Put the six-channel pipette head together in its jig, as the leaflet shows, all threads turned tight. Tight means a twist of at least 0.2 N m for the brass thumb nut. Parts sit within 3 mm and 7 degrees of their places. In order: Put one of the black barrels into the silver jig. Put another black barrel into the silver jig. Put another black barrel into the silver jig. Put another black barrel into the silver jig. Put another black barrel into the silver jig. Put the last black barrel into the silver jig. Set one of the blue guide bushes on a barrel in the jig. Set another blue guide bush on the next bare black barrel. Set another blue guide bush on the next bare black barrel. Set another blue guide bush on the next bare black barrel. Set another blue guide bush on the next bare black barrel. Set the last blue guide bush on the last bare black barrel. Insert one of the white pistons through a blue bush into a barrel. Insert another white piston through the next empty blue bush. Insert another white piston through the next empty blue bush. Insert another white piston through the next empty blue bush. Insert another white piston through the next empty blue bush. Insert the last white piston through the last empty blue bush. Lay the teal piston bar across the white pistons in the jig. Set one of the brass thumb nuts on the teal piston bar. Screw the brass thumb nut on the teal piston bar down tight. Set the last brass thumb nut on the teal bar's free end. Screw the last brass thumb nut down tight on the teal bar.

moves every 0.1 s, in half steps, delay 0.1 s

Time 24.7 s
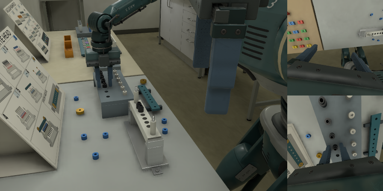C527 R464602461500600500596500528028e519522506 L517534320500600500506500600110e579496280

R500500500
hold
hold
hold
R500492500
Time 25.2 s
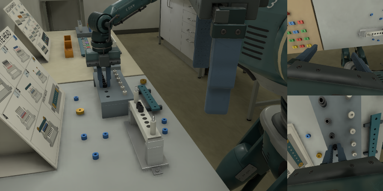C527 R464602461500600500596500528015e519522506 L517534320500600500506500600110e579496280

R500476500
R500454500e508472502
R500434500
R500424493
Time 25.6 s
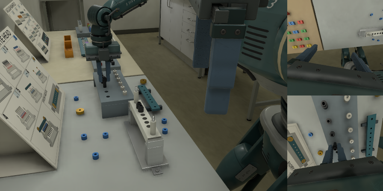C527 R464595461500600500596500528015e520519506 L517534320500600500506500600110e579496280

R500426481
R503442456
R506464427
R516480407
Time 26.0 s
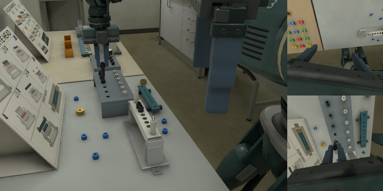C527 R464581454500600500596500528015e521513504 L517534320500600500506500600110e579496280

R530486402e480478451
R544486405
R554488411
R560488416499498498500
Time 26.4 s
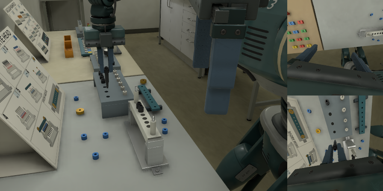C527 R472578434500600500596500528015e516508494 L517534320500600500506500600110e579496280

R566488418
R569488423
R572488423e496472453
R567492431
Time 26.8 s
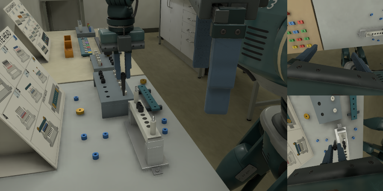C527 R486576417500600500596500529015e515504486 L517534320500600500506500600110e579496280

R561502440
R545512455
R521522477
R507526493
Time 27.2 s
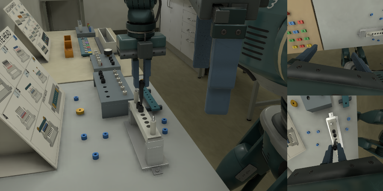C527 R498577405500600500596500529015e514500476 L517534320500600500506500600110e579496280

R502520499
R500508500
hold
hold
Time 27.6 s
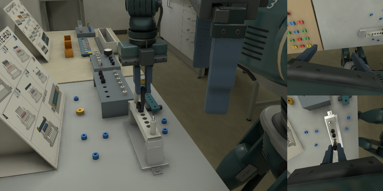C527 R498580405500600500596500529015e513502475 L517534320500600500506500600110e579496280

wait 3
R500514500
R500526500
R500534500
R498538501
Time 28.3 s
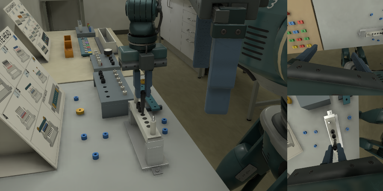C527 R498583405500600500596500529015e512504475 L517534320500600500506500600110e579496280

R500542500
R500542500
R500538500501500502500
R500530500
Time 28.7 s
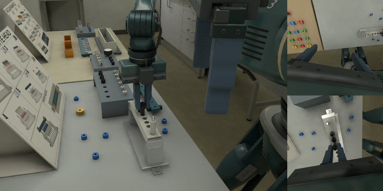C527 R498592405501600500596499529015e510508474 L517534320500600500506500600110e579496280

R500520500
R500512500
R498506501
hold
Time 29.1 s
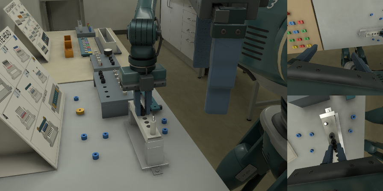C527 R498596405500600500596500529015e509510473 L517534320499600500506500600110e579496280

hold
R498502501500500500513
hold
hold
R500500500
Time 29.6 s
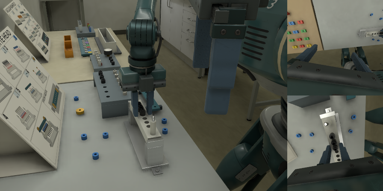C527 R498596405500600500596500529028e509510473 L517534320500600500506500600110e579496280

R500498500
R500484500
R499464503e509476506
R493444514e516468521
R483432532e520468539
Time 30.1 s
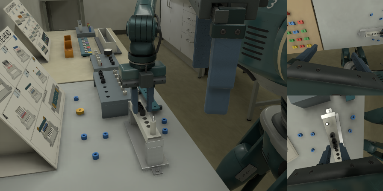C527 R498593405500600500596500529028e510508473 L517534320500600500506500600110e579496280

R469440555e522478557
R459458574e523490566
R452480585e521502567
R451494591e522510564
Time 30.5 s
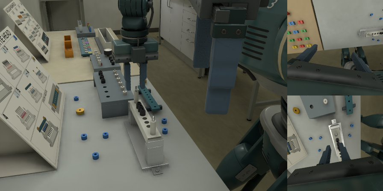C527 R492581416500600500596500529028e514503484 L517534320500600500506500600110e579496280

R448506593e520518561
R447514595e519522556
R447518595e520520549
R448518593
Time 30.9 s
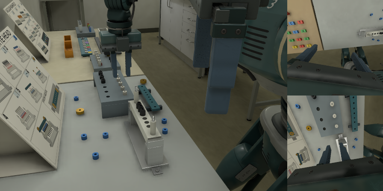C527 R481581436500600500596500529028e519507498 L517534320499600500506500600110e579496280

R449518592
R449522592
R452526588500502500500
R455530578
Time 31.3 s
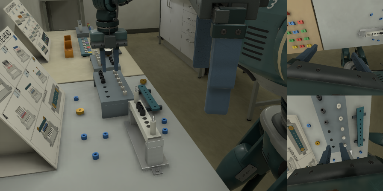C527 R469585456500600500596500529028e522512506 L517534320499600500506500600110e579496280

R465534560
R476536541
R490528521
R496516505
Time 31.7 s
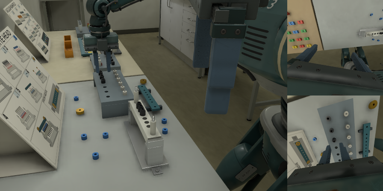C527 R462592469501600500596500528028e523518509 L517534320499600500506500600110e579496280

hold
R499502498
hold
hold
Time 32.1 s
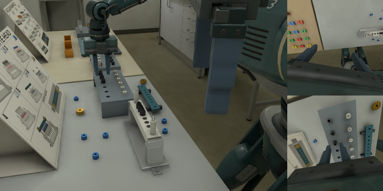C527 R461595470500600500596500528028e522519509 L517534320500600500506500600110e579496280

hold
R500512500e498498497
R500526500
R500532500
R500530500
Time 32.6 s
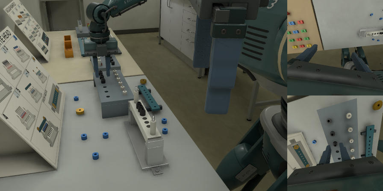C527 R461597470500600500596500528028e522520509 L517534320500600500506500600110e579496280

R500522500
R500512500
hold
hold
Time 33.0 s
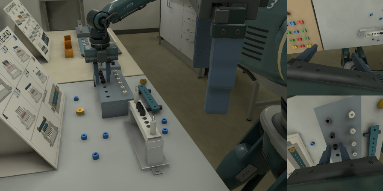C527 R461602470500600500596500528028e521522508 L517534320500600500506500600110e579496280

hold
R500500500500500500472
hold
hold
hold
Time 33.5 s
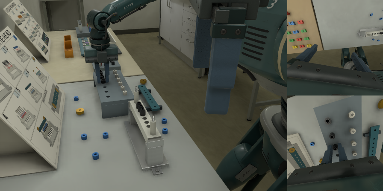C527 R461602470500600500596500528015e521522508 L517534320500600500506500600110e579496280

hold
hold
R500492500
R500476500
R500454500
